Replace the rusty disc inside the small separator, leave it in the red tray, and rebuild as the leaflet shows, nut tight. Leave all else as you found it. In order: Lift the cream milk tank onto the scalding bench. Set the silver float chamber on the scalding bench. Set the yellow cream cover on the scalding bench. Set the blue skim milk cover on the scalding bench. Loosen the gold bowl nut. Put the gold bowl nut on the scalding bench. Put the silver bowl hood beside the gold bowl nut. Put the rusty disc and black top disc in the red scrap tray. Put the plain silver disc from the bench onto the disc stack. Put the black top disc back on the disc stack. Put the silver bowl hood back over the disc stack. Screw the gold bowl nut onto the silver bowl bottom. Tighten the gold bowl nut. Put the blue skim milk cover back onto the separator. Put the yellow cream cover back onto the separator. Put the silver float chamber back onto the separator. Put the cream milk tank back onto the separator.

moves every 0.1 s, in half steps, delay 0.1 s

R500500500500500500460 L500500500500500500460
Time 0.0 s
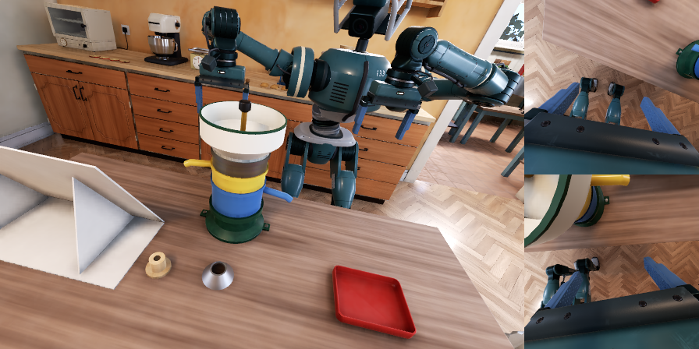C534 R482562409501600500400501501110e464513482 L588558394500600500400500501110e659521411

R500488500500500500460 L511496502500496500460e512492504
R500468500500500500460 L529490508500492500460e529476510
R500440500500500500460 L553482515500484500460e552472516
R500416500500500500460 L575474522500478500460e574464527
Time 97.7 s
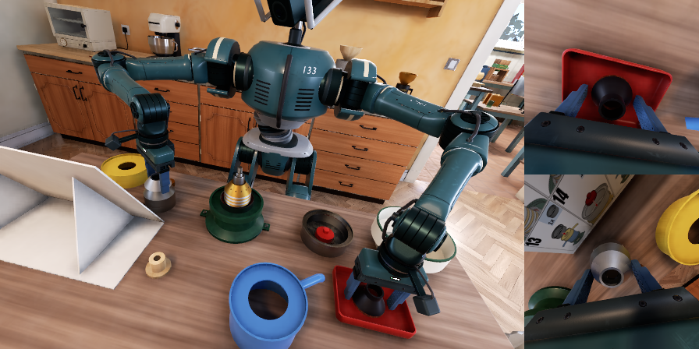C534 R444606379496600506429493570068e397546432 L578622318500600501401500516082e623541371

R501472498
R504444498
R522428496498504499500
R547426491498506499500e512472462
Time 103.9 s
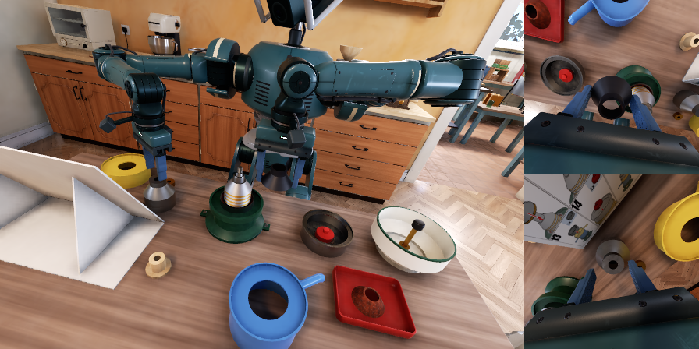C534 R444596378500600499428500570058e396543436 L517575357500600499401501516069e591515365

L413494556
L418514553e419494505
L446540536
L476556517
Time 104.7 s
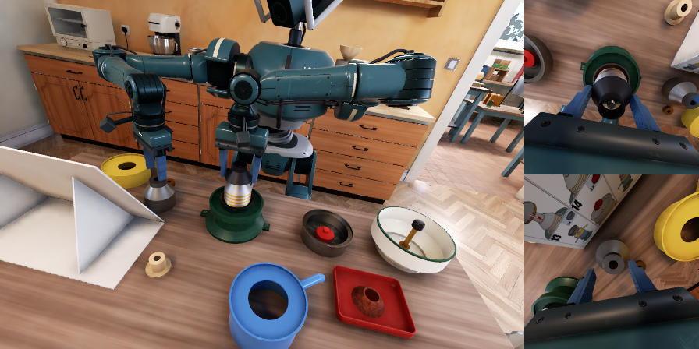C534 R444596378500600499429500570058e396543436 L500587368500600499401500516069e573519364

hold
hold
L500504500
L500508500
L500514500
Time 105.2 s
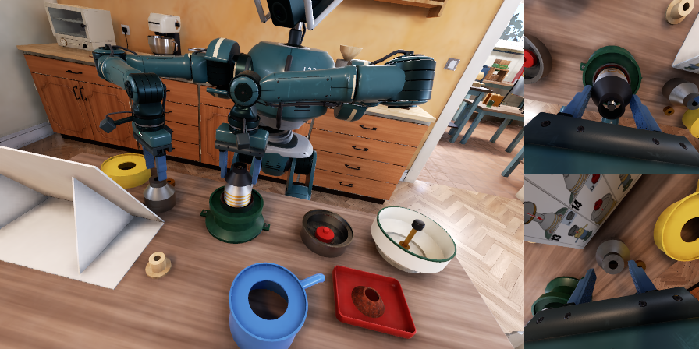C534 R444596378500600499429500570058e396543436 L500588368500600499401500516069e573519364

L500520500
L499522502
L500522500
L500514500
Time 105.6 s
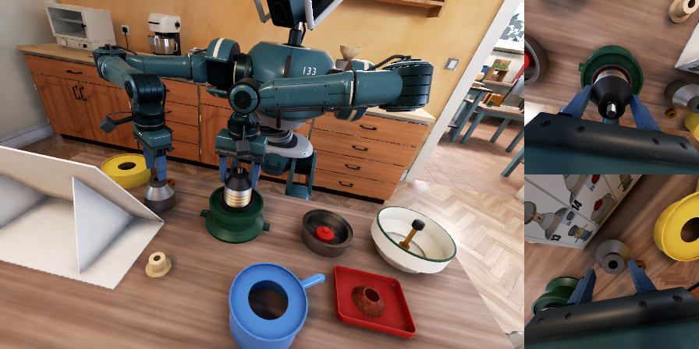C534 R444596378500600499429500570058e396543436 L500592368500600499401500516069e572521363

L500506500
L500502500
hold
hold
L500500500500500500514
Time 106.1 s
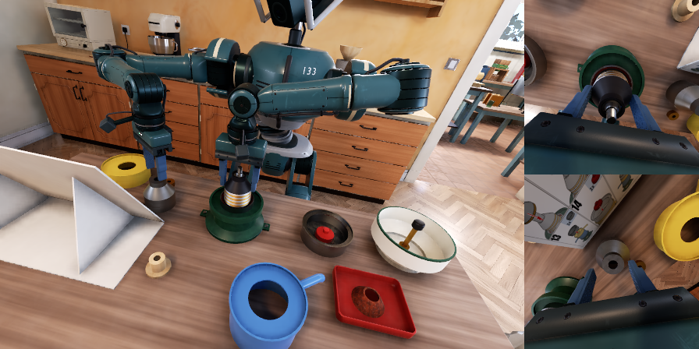C534 R444596378500600499429500570058e396543436 L500593368500600499401500516069e572522363

hold
hold
hold
R500504500
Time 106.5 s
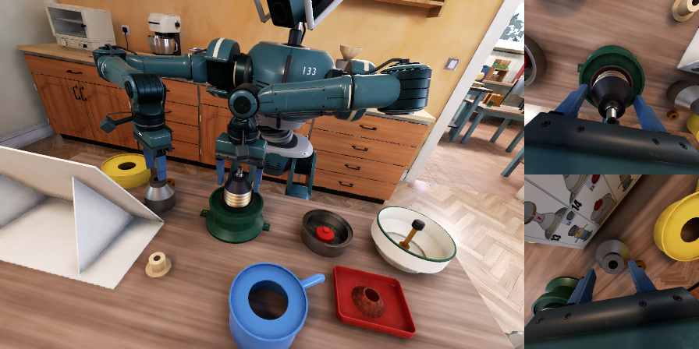C534 R444596378500600499429500570058e396543436 L500593368500600499401500516083e572522363

R501518503501500498500
R499534504 L500498500
R499538504 L500484500
R501532503500500500460 L500464500
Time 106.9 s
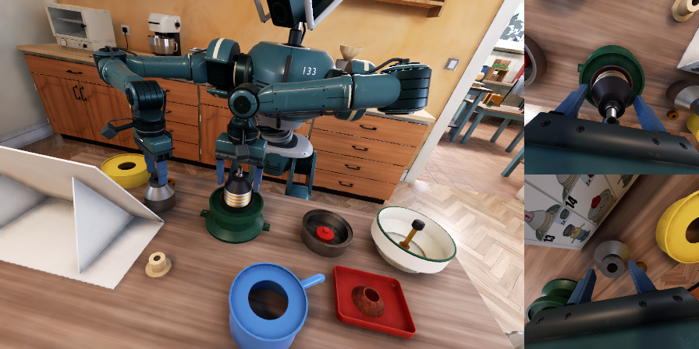C534 R444602379501600500429500570058e396545437 L500592368500600499401500516083e573521363

R500518500500500500460 L500440500
R500506500500500500460 L501424498500498500460
R500500500500500500460 L509426487500490500460
R500500500500500500490 L520438475500482500460e522464510
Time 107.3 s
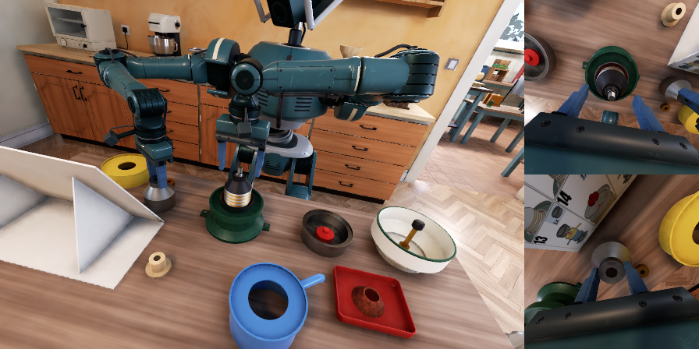C534 R444604379501600500429500570043e396546437 L501576366500600499401500511065e575515365

R500500500500500500490 L528466463500472500465e528478505
R500498500500500500490 L533492455500466500500e532494500
R500492500 L537510450500462500500
R501478498 L537518450500462500500
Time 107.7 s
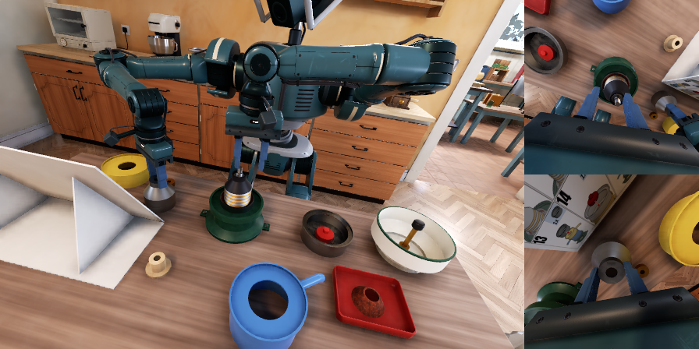C534 R444604379501600500429500570043e396546437 L507574358500600499401500490034e581512365

R512452496498502499500 L537524450500462500500
R528428495498504499500 L537526450500462500500
R546418493500506500500e513474456 L536526452500464500500
R561416489502508501500e519470438 L537528450500464500500
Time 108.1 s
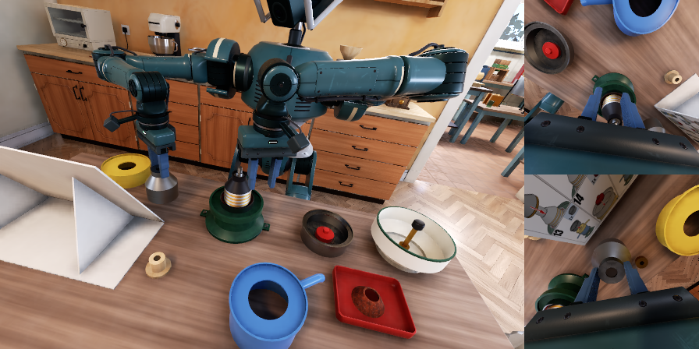C534 R450590378501600500430501572043e397542432 L515579348500600500407500463034e587515364

R568418486500508500500e527470433 L537530450500462500500
R570420487500510500500e531464434 L537528450500462500500
R570420487500510500500e536464433 L536526452499464502500
R572420487500510500500e544456433 L537528450499462502500
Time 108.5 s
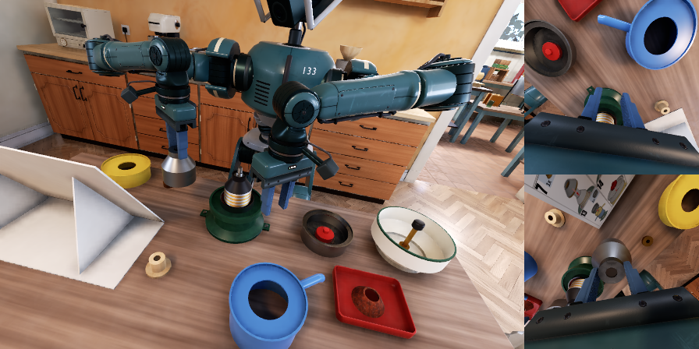C534 R464573376500600500436500577043e404535417 L523586337500600500421500438034e592519364

R572422487500510500500e547440442 L537528450500464500500
R572426487500510500500e551430450 L537526450500464500500
R581436485500510500500e562426453 L536526452500462500500
R589452484498512499500e566438453 L536528452500462500500
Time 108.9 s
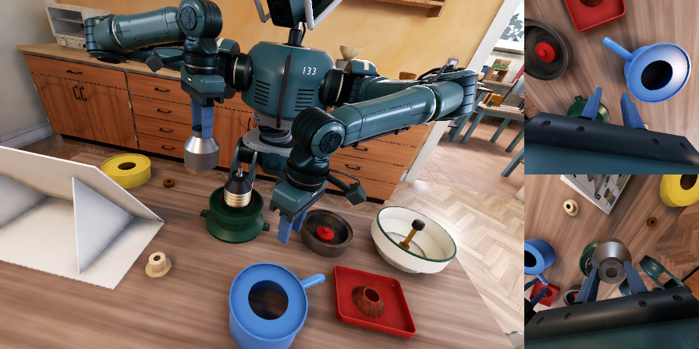C534 R481558373500600501441499581043e416521405 L531592326500600500441500419034e594522363

R595482483498512499500e571462449 L534528451500464500500
R589516484500512500500e566488450 L535526453500466500500
R564558488500508500500e543514462 L529520462498472499500
R533584494e516532477 L519514472498474499500
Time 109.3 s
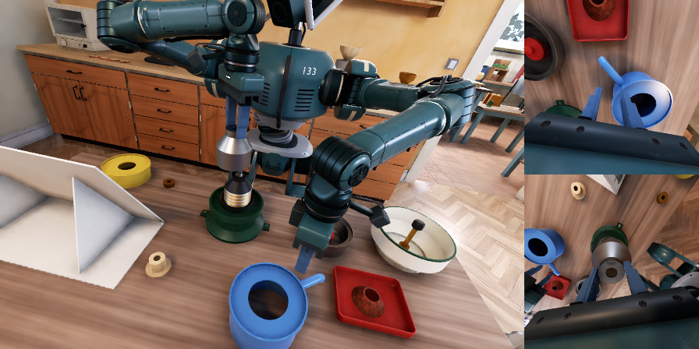C534 R499560369500600501448499586043e429517395 L538597317500600500463500407034e595526362

R511588498 L507508486500456500500
R500572500 L502502497500436500500
R499558502 L500500500500426500500
R499544502 L500498500500424500500
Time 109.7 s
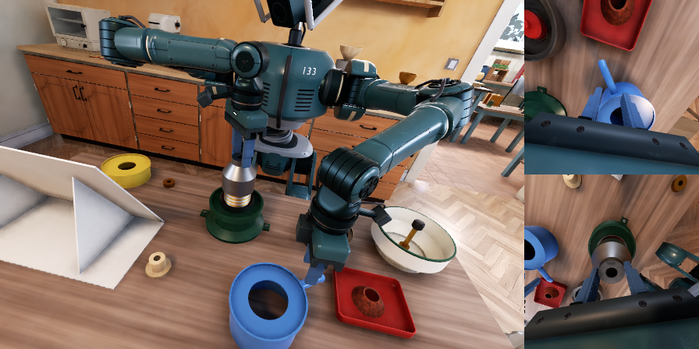C534 R500576369500600500449500586043e429524393 L539598315500600500504500400034e595526362

R500526500 L500500500500422500500
L500500500500428500500
L499500502500454500500
hold
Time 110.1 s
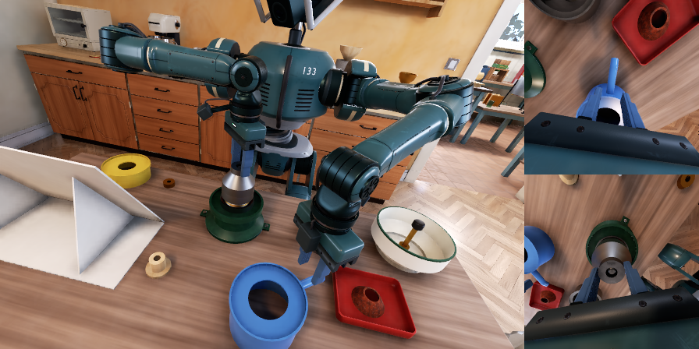C534 R500580369500600500449500586043e429526393 L539598315500600500550500414034e594525362

L500500500
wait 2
R500502500
R499508502500502500500
R499512502
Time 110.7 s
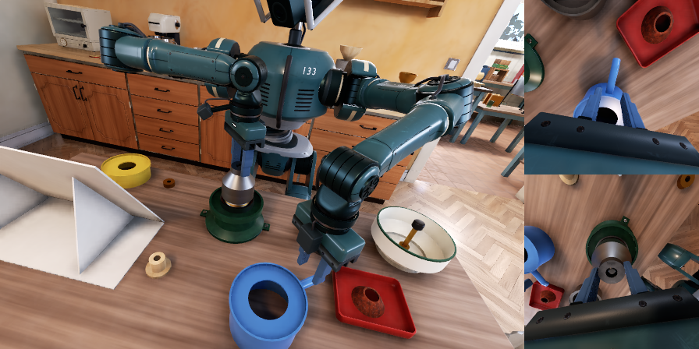C534 R500580369500600500449500586043e429527393 L539598315500600500551500414034e594525362

R500514500
R500514500
R500514500
hold
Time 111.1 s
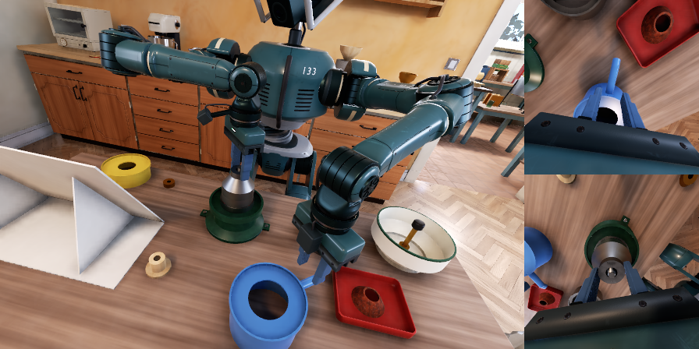C534 R500583369500600501449500586043e428528392 L539598315500600500551500414034e594525362

R500502500
hold
hold
R500500500500500500515
hold
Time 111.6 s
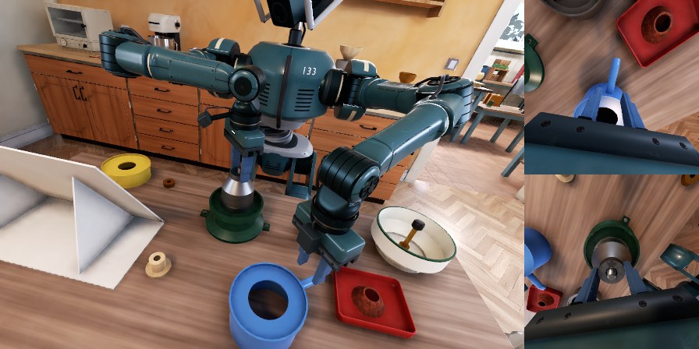C534 R500584369500600500449500586044e428528392 L539598315500600500551500414034e594525362

hold
hold
hold
hold
R500482500
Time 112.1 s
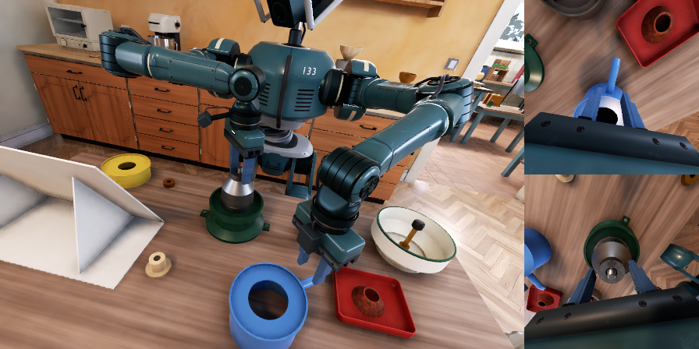C534 R500584369500600501449500586058e428528392 L539598315500600500551500414034e594525362

R500450500
R488432506500492500490
R468440519500480500500
R448466530500472500500
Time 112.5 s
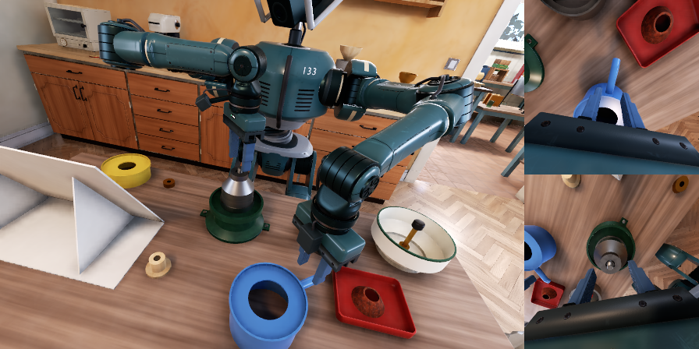C534 R497573371501600500444500583048e426524395 L539598315500600500551500414034e594525362

R437494535500466500500
R436516536502464501500
R435532535502462501500e442524552
R435542535502464501500e443526558
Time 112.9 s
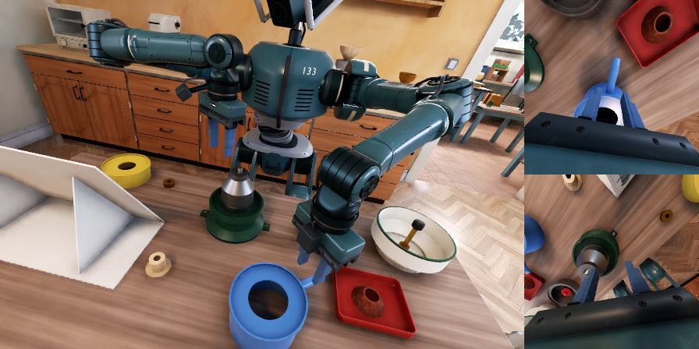C534 R483575378501600500424500565048e414527406 L539598315500600500551500414034e594525362

R433554537500464500500 Le499494502
R435560538500464500500
R436564536502462501500
R436564536502462501500
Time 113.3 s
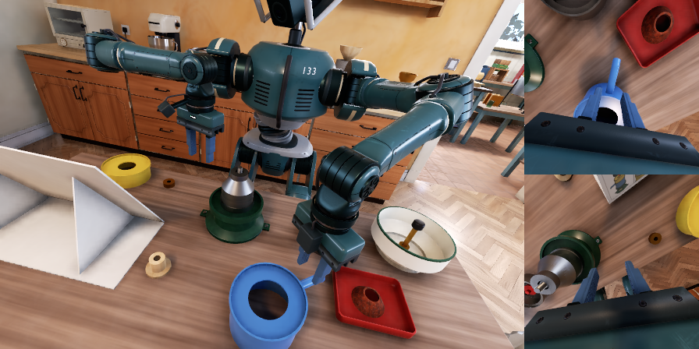C534 R469587386501600500409500542048e402535420 L539598315500600500551500414034e594524362

R433566537500462500500
R435564535500464500500
R435564535500464500500
R436562536500464500500
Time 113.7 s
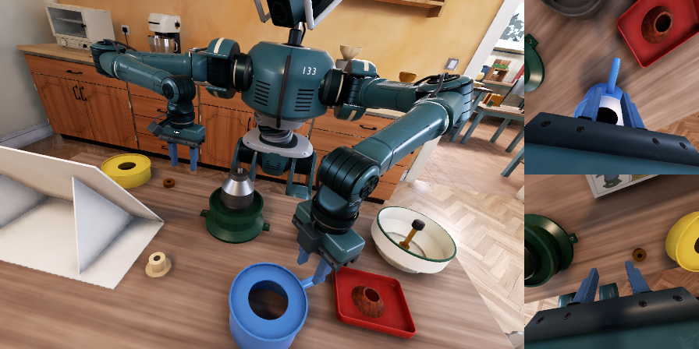C534 R455601394501600500401501516048e395541439 L539598315500600500551500414034e594524362

R435564538501464503500
R444556532501468503500
R457542524500474500500
R473526515500484500500
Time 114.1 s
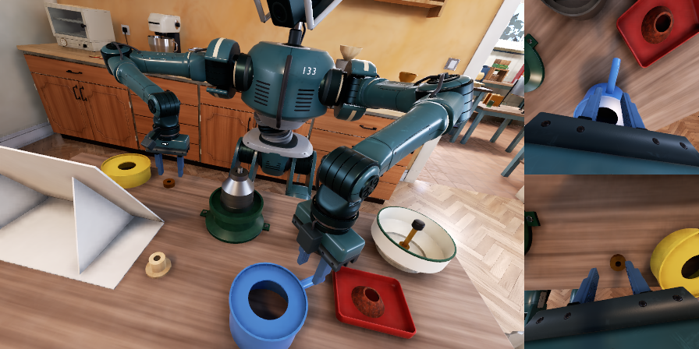C534 R444613401500600500400500493048e393543454 L539598315500600500551500414034e594524362

hold
hold
hold
R500500500
R500504500
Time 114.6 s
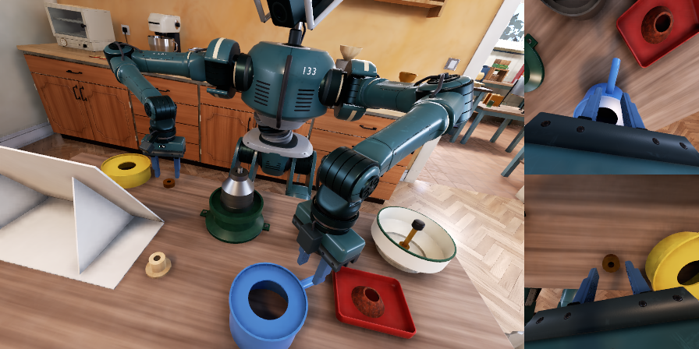C534 R442614401500600500400500490048e393543456 L539598315500600500551500414034e594524362

R502520501
R503536502
R502538501
R500530500
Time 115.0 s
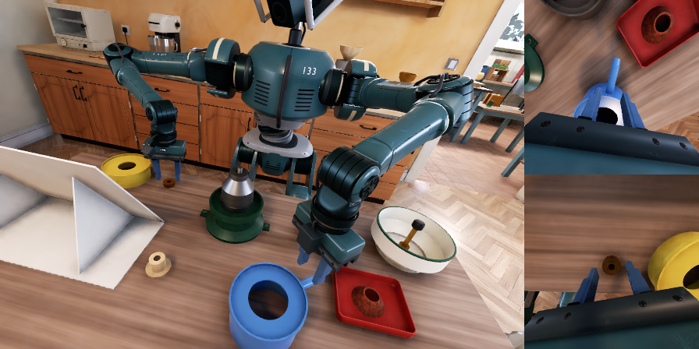C534 R442619402500600500400500490048e393544454 L539598315500600500551500414034e594524362

R500518500
hold
hold
R500498500500500500460
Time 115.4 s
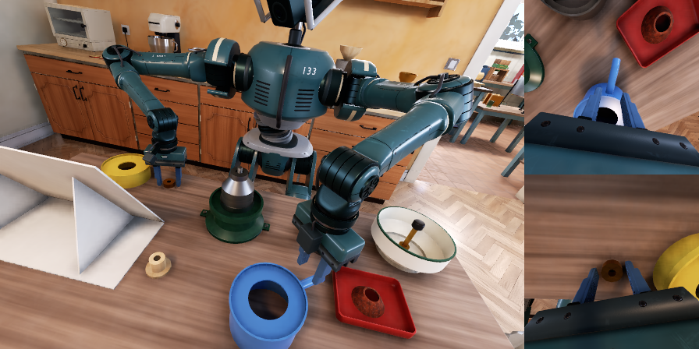C534 R443623402500600500400500491048e393545454 L539598315500600500551500414034e594524362

R500500500500500500460
R500500500500500500460
R500500500500500500463
hold
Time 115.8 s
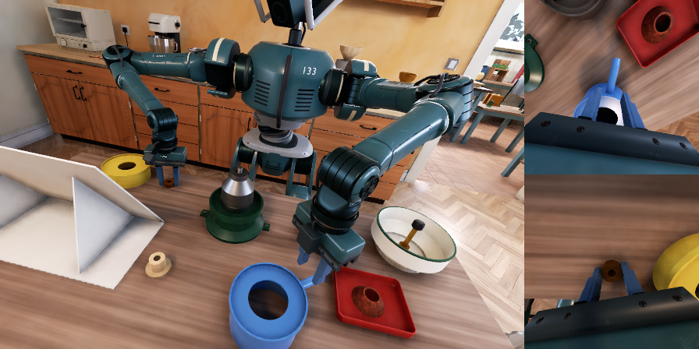C534 R443622402500600500400500491034e393545454 L539598315500600500551500414034e594524362

hold
R500498500
R500490500
R502478497500498500500
R514454490500494500500
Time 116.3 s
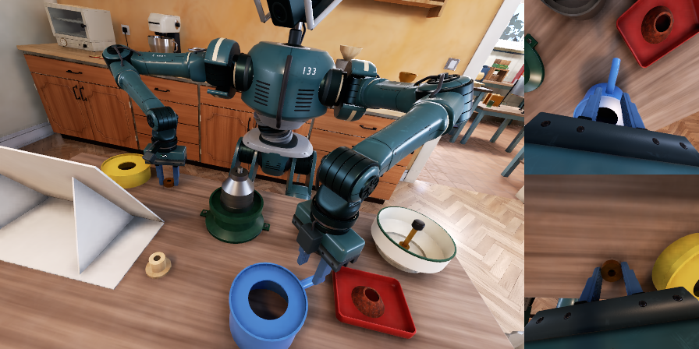C534 R443620401500600500401500490034e393544454 L539598315500600500551500414034e594524362

R530432482500490500500
R551422472500484500500e504486442
R567426463500478500500e510484415
R573430458500474500500e519480399
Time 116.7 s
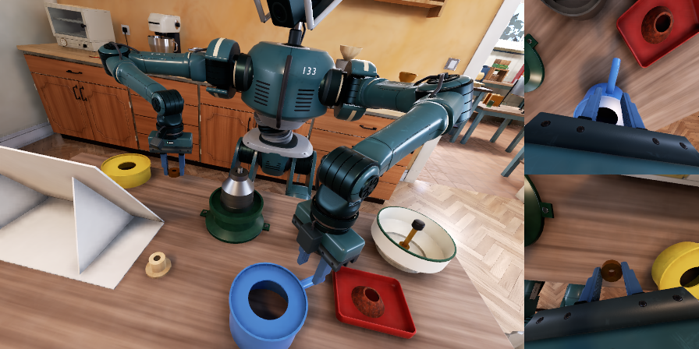C534 R452605396500600500402500479034e394542443 L539598315500600500551500414034e594524362

R576432457501474498500
R576432457500474500500
R576432457500474500500
R576432457500474500500
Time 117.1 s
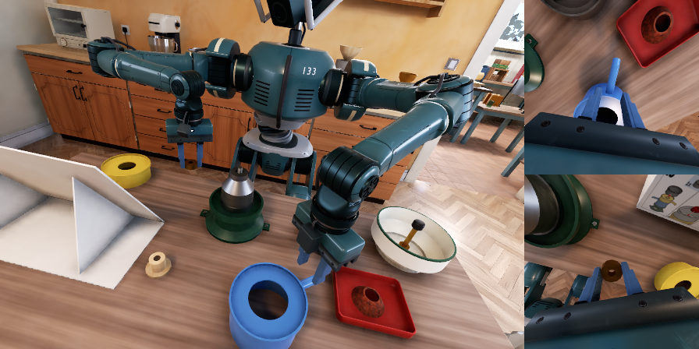C534 R468590387500600500408500460034e402537421 L539598315500600500551500414034e594524362

R578432457498474499500
R578434457498474499500e559458424
R577438456500474500500
R582450452500472500500
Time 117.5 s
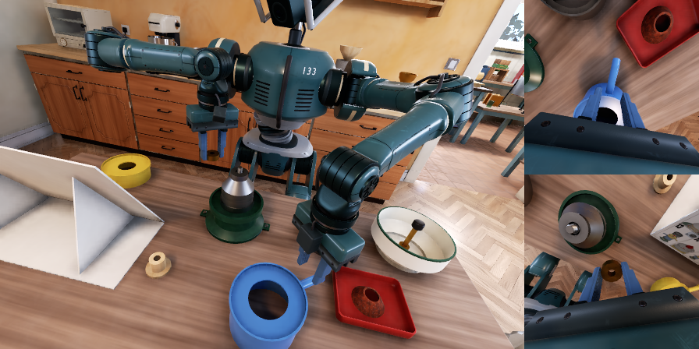C534 R485576378500600500418500443034e415528404 L539598315500600500551500414034e594524362

R582470455500472500500
R565494465498478499500
R544512475498486499500
R521514488
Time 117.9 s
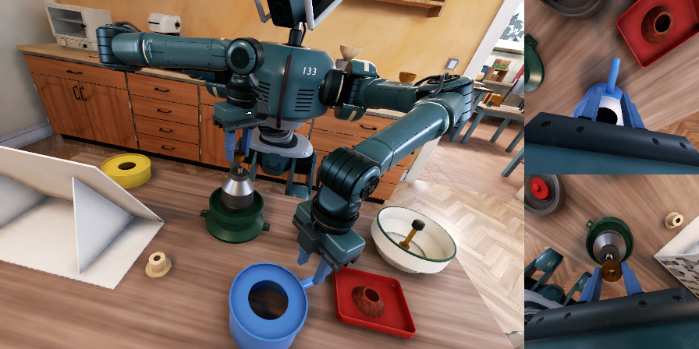C534 R500574369500600501429501430034e428527393 L539598315500600500551500414034e594524362

R505506496500498500500
hold
hold
hold
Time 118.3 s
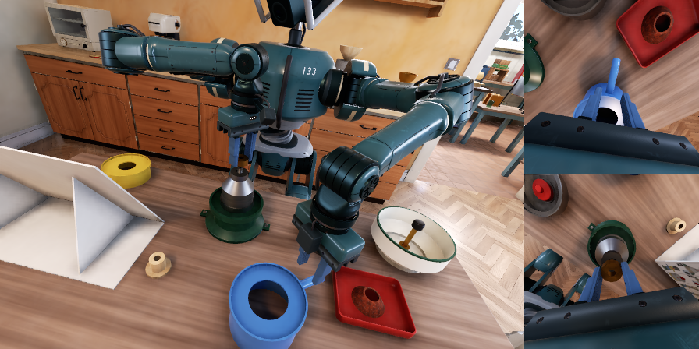C534 R500574369500600500429501429034e429527392 L539598315500600500551500414034e594524362

hold
R500504500
R499510497502500501500
R499512497
R500514500
R499516502
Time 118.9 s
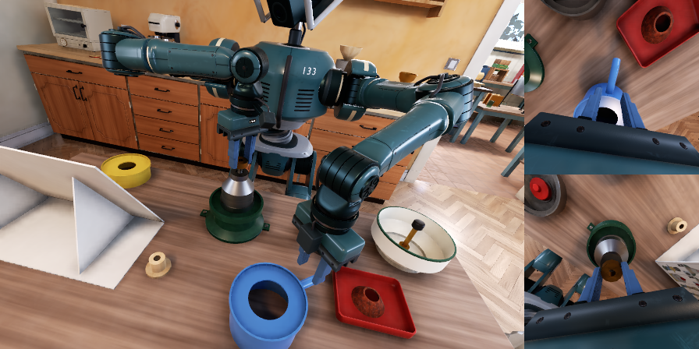C534 R500576369500600501429501429034e429529392 L539598315500600500551500414034e594524362

R500514500500508500500
R500508500500544500500e499494502
R500504500500584500500e501486503
R500500500499604502500
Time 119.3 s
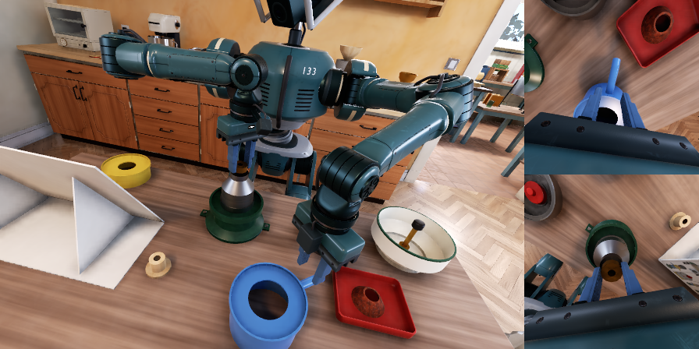C534 R500579369500600501415501447034e429528392 L539598315500600500551500414034e594525362

R500500500499608502500
R500500500499608502500
R500500500499610502500e501484503
R498500499498610503500
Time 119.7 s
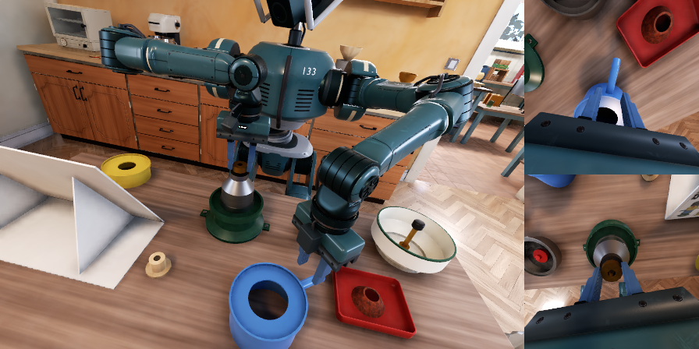C534 R500579369501600502403500523034e429526393 L539598315500600500551500414034e594524362

R498500499498610503500
R500500500498608503500e503482502
R500500500499608504500
R500500500499610504500
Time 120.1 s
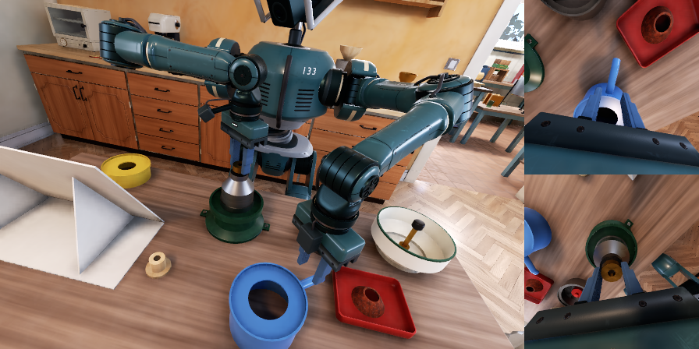C534 R500579369500600501449499586034e429522393 L539598315500600500551500414034e594524362

R498500499499610502500e502482504
R498500499499610502500
R499500497499610502500
R500500500499610502500e504478505
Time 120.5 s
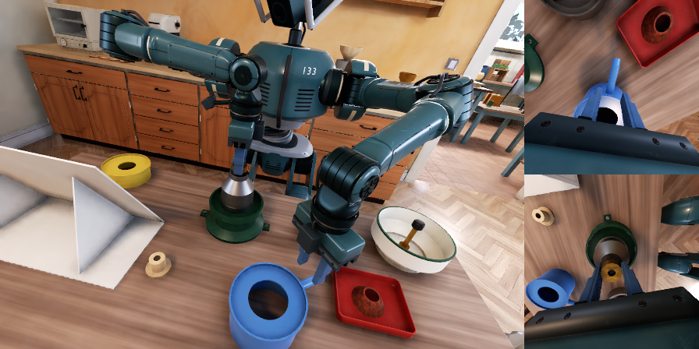C534 R500579369500600502527498596034e430519394 L539598315500600500551500414034e594524362

R500500500498610503500
R498500499498608503500
R499500497498608503500
R499500497495610504500e505476506
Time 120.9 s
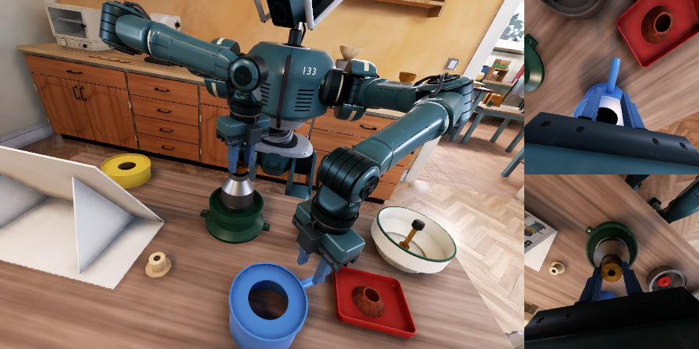C534 R500579369500600502588499547034e430515395 L539598315500600500551500414034e594524362

R498500499495610504500
R498500499498610503500e507472507
R498500499498608503500
R498500499498610503500
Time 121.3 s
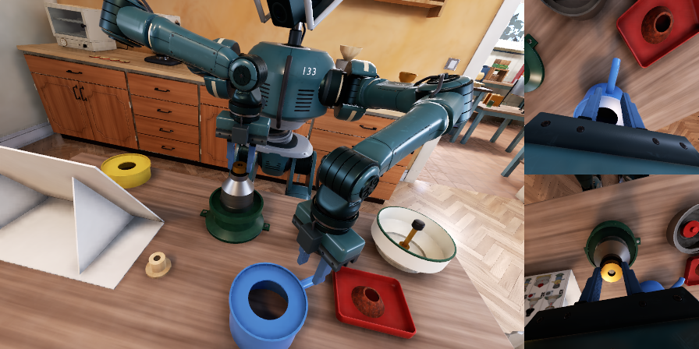C534 R500579369501600502595500469034e432510397 L539598315500600500551500414034e594524362

R498500499498610503500
R498500499498608503500e514470507
R498500499499600504500
R498500499501564503500
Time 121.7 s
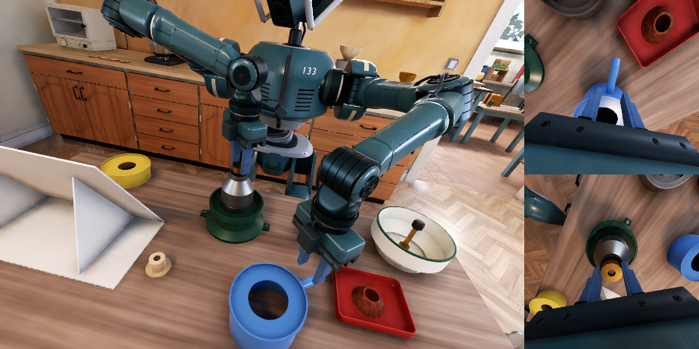C534 R500579369500600501544501410034e434505398 L539598315500600500551500414034e594524362

hold
R498500499499504502500
hold
hold
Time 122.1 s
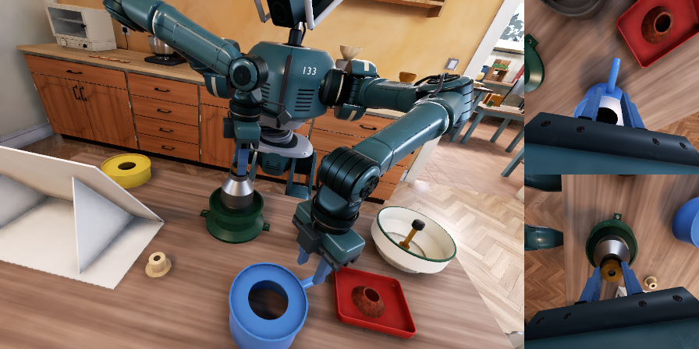C534 R500579369500600501525501403034e434504398 L539598315500600500551500414034e594524362

R498500499500500500512
hold
hold
hold
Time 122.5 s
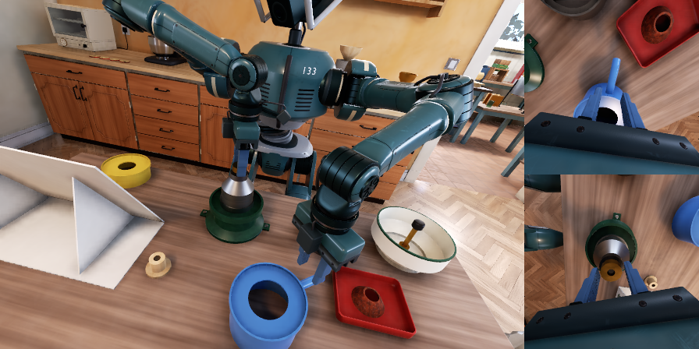C534 R500579369500600501525501403046e434504398 L539598315500600500551500414034e594524362

R500500500500490500500
R500500500503452499500
R500500500503412499500
R500500500501392498500
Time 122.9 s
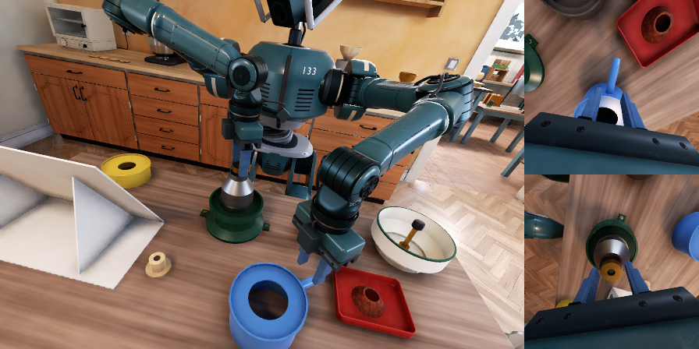C534 R500579369500600502555502417046e433507397 L539598315500600500551500414034e594524362

R500500500501388498500e492520494
R502500501501388498500
R502500501500388500500
R500500500500388500500
